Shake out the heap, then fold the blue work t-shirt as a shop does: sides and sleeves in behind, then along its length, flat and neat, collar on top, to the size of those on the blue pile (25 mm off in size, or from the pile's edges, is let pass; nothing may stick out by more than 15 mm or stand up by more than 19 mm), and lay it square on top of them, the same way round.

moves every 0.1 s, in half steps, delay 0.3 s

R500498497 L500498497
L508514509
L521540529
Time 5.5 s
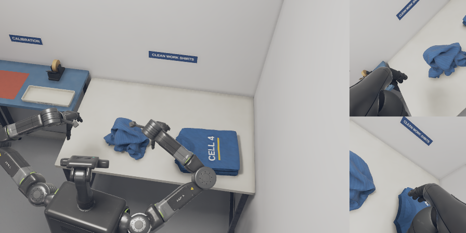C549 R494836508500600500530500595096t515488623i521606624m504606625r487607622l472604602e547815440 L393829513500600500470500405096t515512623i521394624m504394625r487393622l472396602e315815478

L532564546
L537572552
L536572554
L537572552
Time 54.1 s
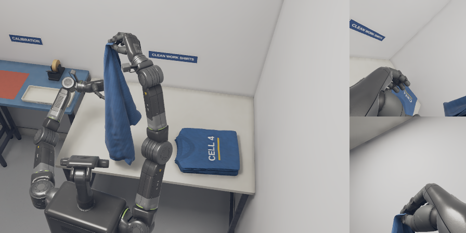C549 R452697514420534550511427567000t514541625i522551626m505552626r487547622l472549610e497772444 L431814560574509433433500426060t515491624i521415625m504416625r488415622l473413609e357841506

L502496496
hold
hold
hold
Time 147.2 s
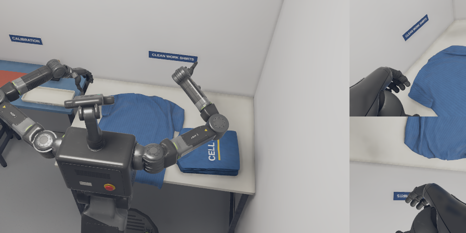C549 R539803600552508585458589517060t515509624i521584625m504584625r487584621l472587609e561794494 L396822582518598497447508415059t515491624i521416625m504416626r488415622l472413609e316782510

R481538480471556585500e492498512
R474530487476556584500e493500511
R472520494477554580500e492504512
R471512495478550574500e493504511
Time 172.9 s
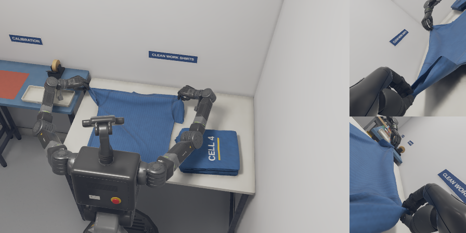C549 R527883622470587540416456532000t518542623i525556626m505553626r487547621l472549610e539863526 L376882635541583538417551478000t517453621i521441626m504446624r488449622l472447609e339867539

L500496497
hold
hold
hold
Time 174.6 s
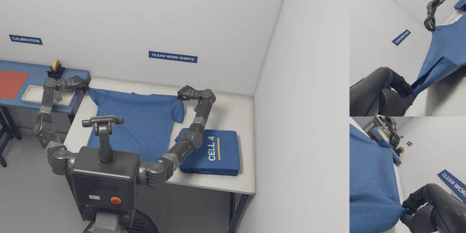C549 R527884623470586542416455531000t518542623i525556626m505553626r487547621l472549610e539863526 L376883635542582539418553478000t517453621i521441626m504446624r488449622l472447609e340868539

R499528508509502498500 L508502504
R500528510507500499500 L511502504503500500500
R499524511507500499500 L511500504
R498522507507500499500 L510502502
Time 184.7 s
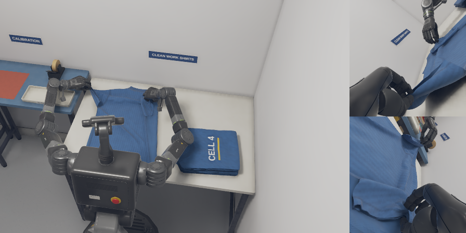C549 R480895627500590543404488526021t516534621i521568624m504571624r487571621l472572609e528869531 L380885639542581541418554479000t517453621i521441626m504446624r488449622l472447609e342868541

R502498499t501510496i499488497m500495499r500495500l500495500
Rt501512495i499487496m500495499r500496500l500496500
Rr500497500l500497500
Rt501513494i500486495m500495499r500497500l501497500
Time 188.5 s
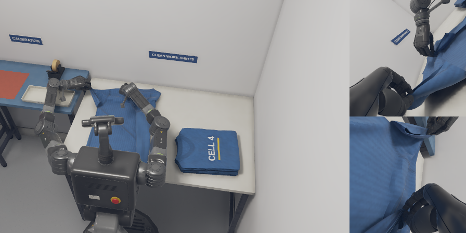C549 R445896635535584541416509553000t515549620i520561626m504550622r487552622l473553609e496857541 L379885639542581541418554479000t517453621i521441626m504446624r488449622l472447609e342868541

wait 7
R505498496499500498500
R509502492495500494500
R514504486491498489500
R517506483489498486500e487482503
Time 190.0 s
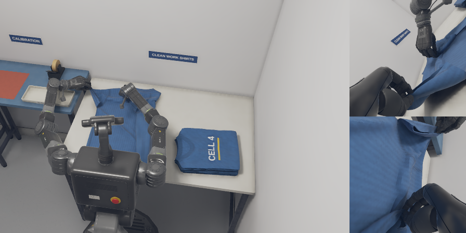C549 R446898633540584538416517552000t516549620i520561626m504550622r487552622l473553609e494855541 L380885639542581541418554479000t517453621i521441626m504446624r488449622l472447609e342868541

R507500492496500495500
hold
hold
hold
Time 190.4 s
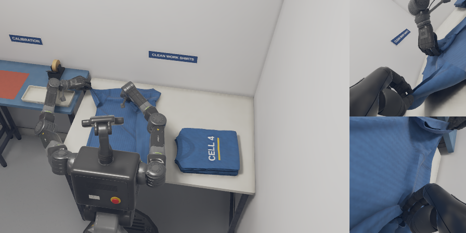C549 R449899630547583531418528549000t516549620i520561626m504550622r487552622l473553609e492851542 L380885639542581541418554479000t517453621i521441626m504446624r488449622l472447609e342868541

R502496496
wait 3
R493494503505504503500
R483490508511508507500e489490499
R476488512514510511500e487488500
R477486513514510511500t503517492i500480493
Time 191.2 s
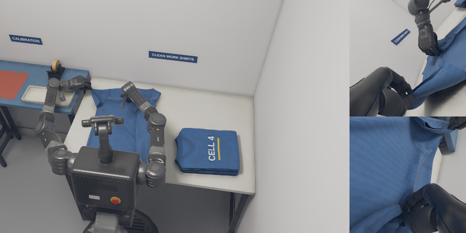C549 R450899630547583531418529549000t516549620i520561626m504550622r487552622l473553609e492851542 L380885639542581541418554479000t517453621i521441626m504446624r488449622l472447609e342868541

R479492506t502510496i500484495m500502501r500502500l500502500
R484496500t500496501i500492498m500506502r500505500l500506500
R489500496t499481504i500503499m500512502r500509500l500513500
R488498494501500502500t499486504i500498499m500507502r500506500l500506500
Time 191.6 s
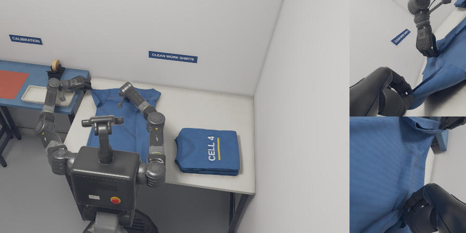C549 R446897633544583535419520556000t516549620i520561626m504550622r487552622l473553609e491849542 L380885639542581541418554479000t517453621i521441626m504446624r488449622l472447609e342868541

R480496488505498506500t500483503i500505500m500509502r500508500l500507500
R471492483509496511500t500494501i500502500m500504501r500504500l500502500
R468492480509496514500t500492500i500508500m500508500r500508500l500508500
R471488480509496514500t500500499i500502500m500502500r500502500l500502500
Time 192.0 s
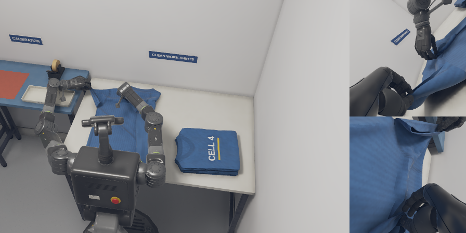C549 R443897633544583535420518557006t515538623i521560625m504558624r487558622l473562609e488850541 L380885639542581541418554479000t517453621i521441626m504446624r488449622l472447609e342868541

R485470481507498518500t500495500i500506500m500506500r500506500l500506500
R505452481506500521500t500499500i500502500m500502500r500502500l500502500
R519438482505500525500t500493500i500507500m500507500r500507500l500507500
R528438480503500523500t500498500i500502500m500502500r500502500l500502500
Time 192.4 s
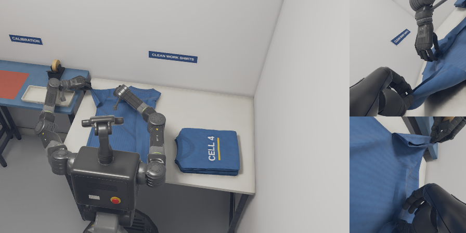C549 R436896630536584541417509556025t515527624i521566625m504566625r487567622l473569609e493851542 L380885639542581541418554479000t517453621i521441626m504446624r488449622l472447609e342868541

R549446481500502523500t500493500i500506500m500506500r500507500l500506500e576492490
R576458480499504521500t500498500i500502500m500502500r500502500l500502500e594496483
R596464479498504523500t500494500i500506500m500506500r500506500l500506500e604504475
R599466476498504523500t500498500i500502500m500502500r500501500l500502500e600510468
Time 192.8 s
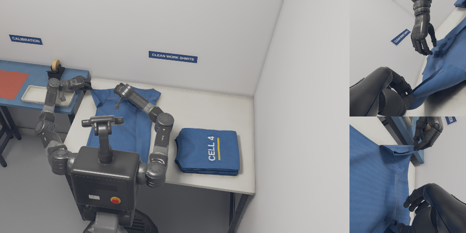C549 R437888628526586544417497555033t515523624i521571625m504571625r487571622l473574609e504850541 L380885639542581541418554479000t517453621i521441626m504446624r488449622l472447609e342868541

R599464476499504521500t500495500i500504500m500504500r500504500l500504500e593510463
R596466476499504521500t500498500i500501500m500502500r500502500l500501500e587508458
R596466476499504521500t500497500i500503500m500503500r500503500l500503500e583508456
R590468478499502521500e571508458
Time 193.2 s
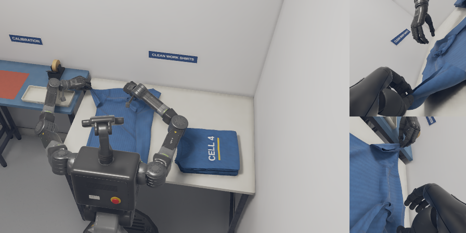C549 R453880624512589543420483557044t515518624i521576625m504576625r487577622l473579609e523850537 L380885639542581541418554479000t517453621i521441626m504446624r488449622l472447609e342868541

R563478485499502514500i500501500
hold
hold
R499498498
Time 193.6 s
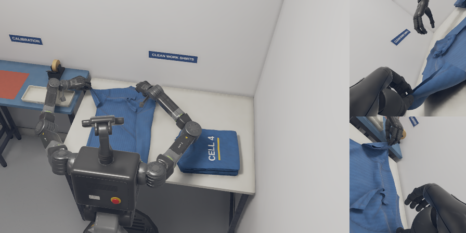C549 R470874619500590543424472559049t515515624i521579625m504579625r487579622l472582609e540852528 L380885638542581541418554479000t517453621i521441626m504446624r488449622l472447609e342868541

hold
hold
hold
hold
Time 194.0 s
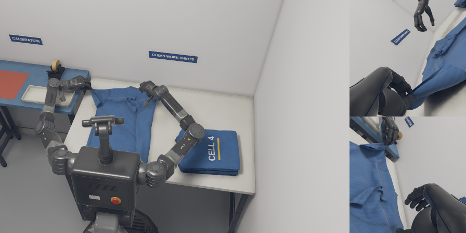C549 R473872619498591542425471560050t515515624i521579625m504580625r487580622l472582609e542852526 L379885639542581541418554479000t517453621i521441626m504446624r488449622l472447609e342868541

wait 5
R509498457495492497500 L506494498501496504500
R519500415488482494500 L512490496503494507500
R526500386482476491500 L515488493506492511500
R526500383482476491500 L517488492506490511500
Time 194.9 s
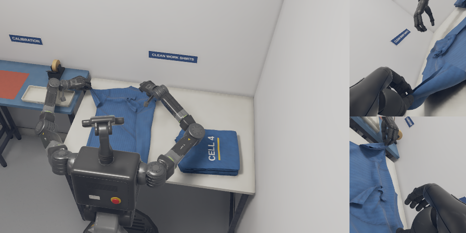C549 R473872619498591542425471560050t515515624i521579625m504580625r487580622l472582609e542852526 L380885639542581541418554479000t517453621i521441626m504446624r488449622l472447609e342868541

R523500386481476489500e546488458 L513490494505490509500
R523502389481474489500e543488458 L515490496505490509500
R523500386480474491500e540488457 L515490496505490509500
R523500386480476491500e536492458 L515490496506490511500
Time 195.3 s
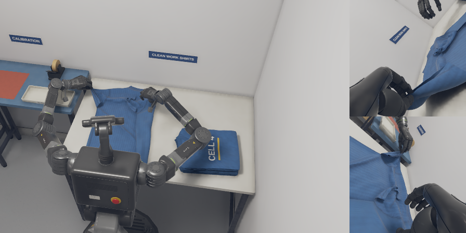C549 R477873601498594534417480552050t515515624i521579625m504580625r487580622l472582609e551851519 L381883638535582546416549476000t517453621i521441626m504446624r488449622l472447609e339869538

R523500386480476491500e533492458 L513488494505490509500
R521502393482476491500 L512488496505492509500
R515500426488484494500 L509492495502494506500
R508500465
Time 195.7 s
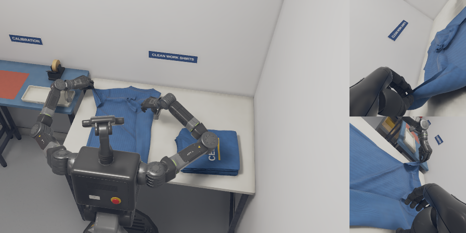C549 R481873579500597523409490540050t515515624i521579625m504580625r487580622l472582609e559849510 L384882638527582550415545472000t517453621i521441626m504446624r488449622l472447609e336870536

hold
hold
hold
hold
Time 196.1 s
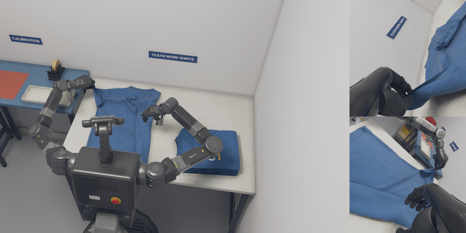C549 R484874564502599515405497530050t515515624i521579625m504580625r487580622l472582609e563848504 L385881638521582553414542469000t517453621i521441626m504446624r488449622l472447609e335869535

hold
hold
L502496499
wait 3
L500498497
hold
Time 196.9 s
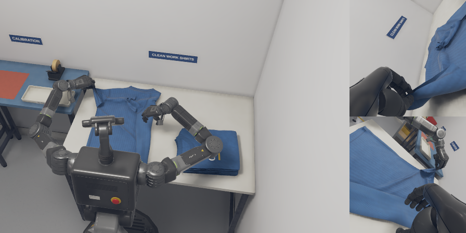C549 R484874565502599514405497530050t515515624i521579625m504580625r487580622l472582609e563848505 L385881638521582553415542469000t517453621i521441626m504446624r488449622l472447609e335869535

R500500497e497496500 L500500497e502494499
Re497490497 Le504488499
Re498486494 Le507484497
Re497484493 Le512484496
Re497482493 L502500499e515482496
Re495478491 Le516478495
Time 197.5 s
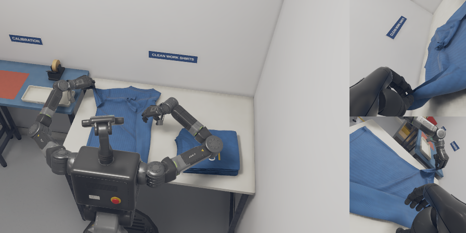C549 R484874565502599514405497530050t515515624i521579625m504580625r487580622l472582609e563848504 L385881638521582553414542469000t517453621i521441626m504446624r488449622l472447609e335868535

Re494474489 Le518474493
R502500499e494472489 Le519470495
Re494470489 Le521470494
Re494470489 Le522470495
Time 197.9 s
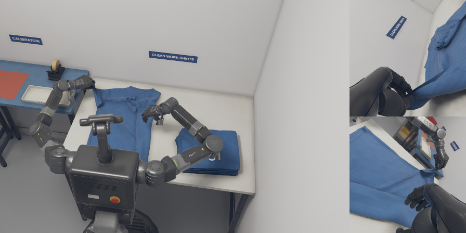C549 R484874565502599514405497530050t515515624i521579625m504580625r487580622l472582609e563844502 L385881638521582553415542469000t517453621i521441626m504446624r488449622l472447609e337864533

R499500498500500500500e492470491 Le525468495
Re492470491 Le525466495
Re492470491 Le526466497
R500498497e492470491 Le526466497
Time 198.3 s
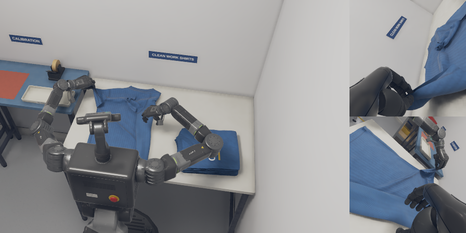C549 R484874565502599514405497530050t515515624i521579625m504580625r487580622l472582609e562838500 L385881638522582553414542469000t517453621i521441626m504446624r488449622l472447609e340859532

Re492470491 L500498497e527464499
Re494470492 Le527462499
Re494470492 Le528462500
R502498499e492470493 Le530460502
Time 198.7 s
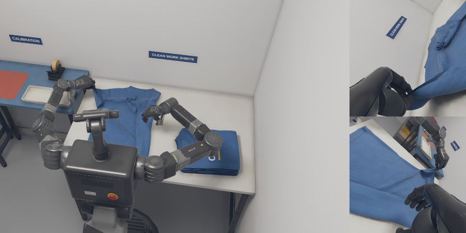C549 R484874565502599514405498530050t515515624i521579625m504580625r487580622l472582609e560833498 L385881638521582553415542469000t517453621i521441626m504446624r488449622l472447609e345852531

Re492470493 L500496497e532458505
Re492470496 Le533454506
R500498497e492472496 Le533456509
Re495478497 L500498497e529462507
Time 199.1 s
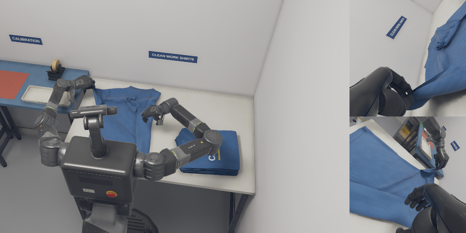C549 R484874565502599514405498530050t515515624i521579625m504580625r487580622l472582609e559827496 L385881638521582553415542469000t517453621i521441626m504446624r488449622l472447609e350845531

R500496497e496484498 Le525470508
Re497488500 Le518476506
L502494499
hold
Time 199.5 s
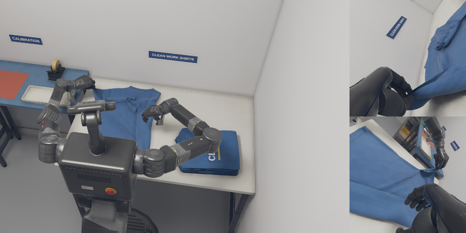C549 R484874565502599514405497530050t515515624i521579625m504580625r487580622l472582609e558821495 L385881638521582553415542469000t517453621i521441626m504446624r488449622l472447609e356837532

Le505494503
hold
hold
hold
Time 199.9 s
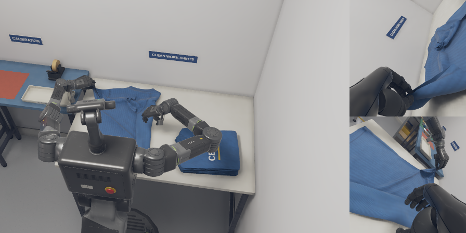C549 R484874565502599514405497530050t515515624i521579625m504580625r487580622l472582609e558820495 L385881638521582553414542469000t517453621i521441626m504446624r488449622l472447609e358834533

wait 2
R495504463498496501500
R489514426497492503500
R487522398494490505500
R485522396494492505500
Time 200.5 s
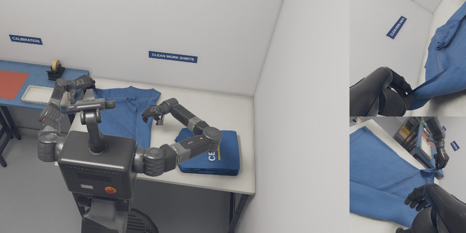C549 R484874565502599514405497530050t515515624i521579625m504580625r487580622l472582609e558820495 L385881638521582553414542469000t517453621i521441626m504446624r488449622l472447609e358833533

R486522400494492505500 L499496496
R486524400493490503500
R485524402493490503500
R485524399493490503500e518496462
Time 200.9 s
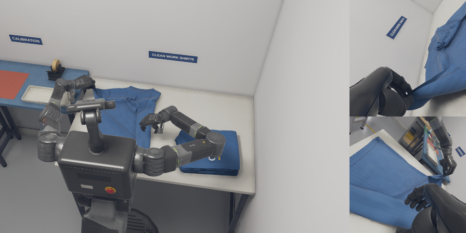C549 R482877549499599511403496525050t515515624i521579625m504580625r487580622l472582609e562821487 L385881638521582553414542469000t517453621i521441626m504446624r488449622l472447609e358833533

R485524399494490505500
R486522400494490505500
R486524400494492505500
R487520408494492505500
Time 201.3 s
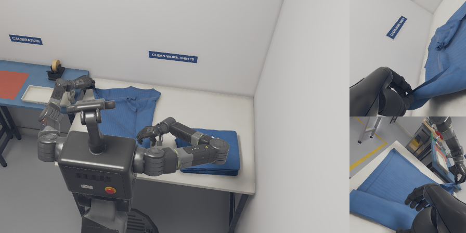C549 R479882530496600507402495519050t515515624i521579625m504580625r487580622l472582609e566822479 L385881638521582553414542469000t517453621i521441626m504446624r488449622l472447609e358833533

R491514435495494504500
hold
hold
hold
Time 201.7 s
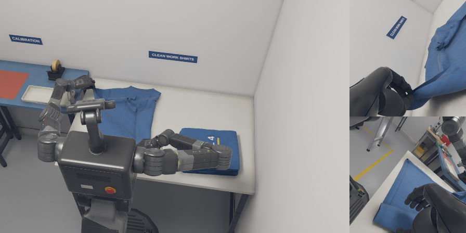C549 R476887511492600503401492514050t515515624i521579625m504580625r487580622l472582609e568822471 L385881638521582553414542469000t517453621i521441626m504446624r488449622l472447609e358833533

hold
hold
R499496498
R497498500
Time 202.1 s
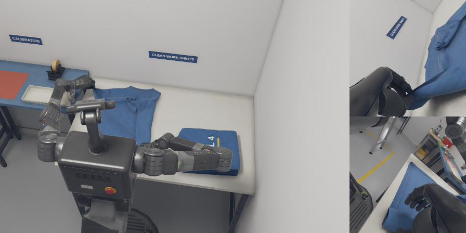C549 R475888508491600501401491513050t515515624i521579625m504580625r487580622l472582609e569822470 L385881638521582553414542469000t517453621i521441626m504446624r488449622l472447609e358833533

hold
hold
hold
hold
R460498501500500497500m500499500l500499500
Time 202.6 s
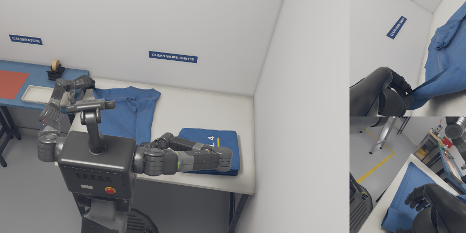C549 R475888508491600501401491513050t515515624i521579625m504580625r487580622l472582609e569822470 L385881638521582553414542469000t517453621i521441626m504446624r488449622l472447609e358833533

R421498505499500496500t500501500r500499500
R391496508499500496500i500499500
R391496508498500494500i500499500l500499500
R391498508499500493500t500505500i500497500m500498500r500499500
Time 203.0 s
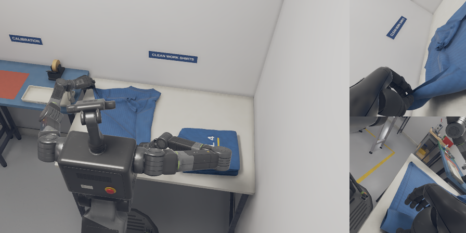C549 R471888508492600501401492513050t515515624i521579625m504579625r487580622l473582609e568823472 L385881637521582553414542469000t517453621i521441626m504446624r488449622l472447609e358833533

R393498507501500494500t500501500i500499500r500499500l500499500
R393498507501500494500t500504500i500498500r500499500l500499500
R393498507501500494500t500501500r500499500l500499500e396538574
R393498507501500494500t500499500r500499500l500499500e390530568
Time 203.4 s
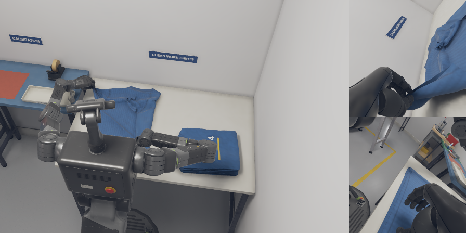C549 R453888510496600500401496512047t515516624i521578625m504578625r487579622l473581609e554836489 L385881638521582553415542469000t517453621i521441626m504446624r488449622l472447609e358833533

R395498508501500494500t500499500m500499500r500498500l500499500e389524559
R395498508499500496500l500499500e387520551
R395498508499500496500l500498500
R395498508501500494500t500501500i500499500m500499500l500499500
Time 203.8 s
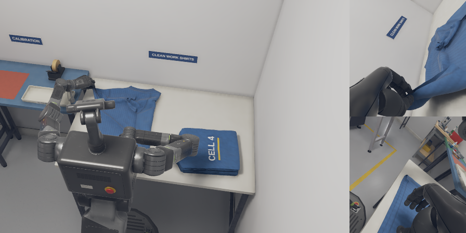C549 R430888513501600500401501513044t515518624i521576625m504577625r487578622l472580609e534844504 L385881638521582553415542469000t517453621i521441626m504446624r488449622l472447609e358833533

R397500506
R404508506500500497500
R414520505
R421528505
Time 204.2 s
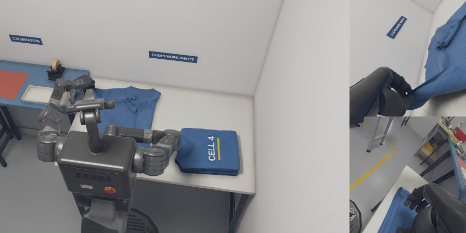C549 R410888515505600499401505512043t515518624i521576625m504576625r487576622l472578609e512847513 L385881638521582553415542469000t517453621i521441626m504446624r488449622l472447609e358834533

R428528504
R453518502
R480506501
hold
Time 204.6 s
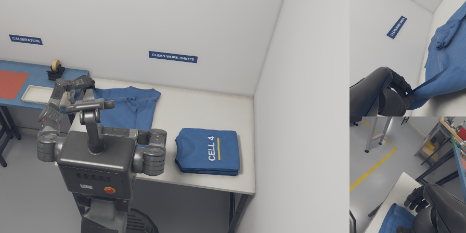C549 R393892516506600498401506513042t515518624i521575625m504575625r487576622l472578609e494848515 L385881638521582553415542469000t517453621i521441626m504446624r488449622l472447609e358834533

hold
hold
hold
R500514497501502504500
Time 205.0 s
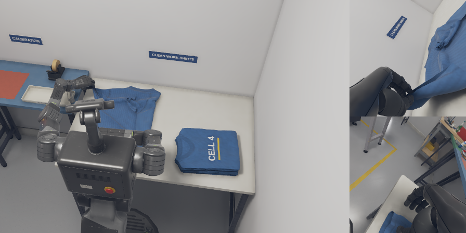C549 R389894517506600499401506512042t515518624i521575625m504575625r487576622l472578609e488849514 L385881638521582553415542469000t517453621i521441626m504446624r488449622l472447609e358834533

R502530496502502509500
R505544496503500510500
R505540496503500510500t500502500i500497500m500497500r500497500l500498500
R503526497t500505500m500499500l500497500
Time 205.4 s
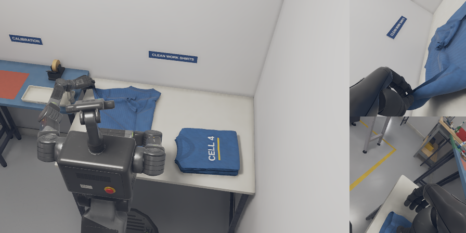C549 R388896517504600499401504513042t515518624i521575625m504575625r487576622l472578609e488850513 L385881638521582553415542469000t517453621i521441626m504446624r488449622l472447609e358834533

R503510497t500502500i500498500m500498500l500499500
R504500499t500502500i500499500r500495500l500494500
Rt501509498i500495499m500496499r500494500l500493500
R506500498t500501500i500498500m500498500r500498500l500499500
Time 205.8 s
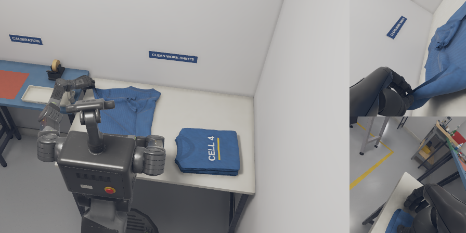C549 R388902516498600500401498513037t515521624i521573625m504574625r487574622l472576609e491854510 L385881638521582553415542469000t517453621i521441626m504446624r488449622l472447609e358834533

Rt500503500i500496500m500495500r500495500l500497500
R506498498t500501501i500497501l500496500
Rt500502500i500496500m500495500
Rt500503500i500495500m500495500r500496500l500495500
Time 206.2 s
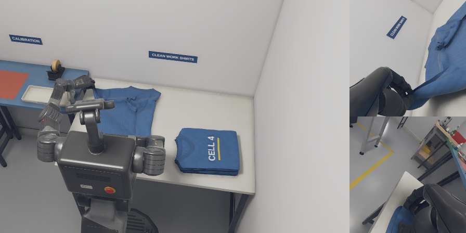C549 R389903516499600500401499513030t515525624i521570625m504571625r487569622l472572609e492854510 L385881638521582553415542469000t517453621i521441626m504446624r488449622l472447609e358834533

R503498497t500503500i500495500m500495500
hold
Ri500499500m500499500l500499500
Rt501511497i500493498m500497499r500495500l500494500
